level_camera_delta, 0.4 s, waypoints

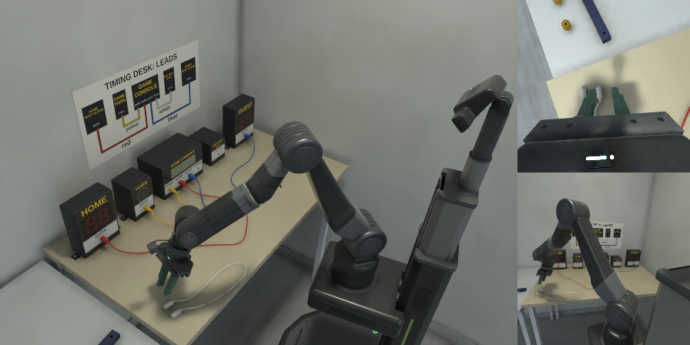R -228 1055 845, -33 91 -27, -65 0 76, 30. Base. Camera 1131, 3 60 80, 100 -4 0

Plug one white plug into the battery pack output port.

R511502491500496499500 B500500500
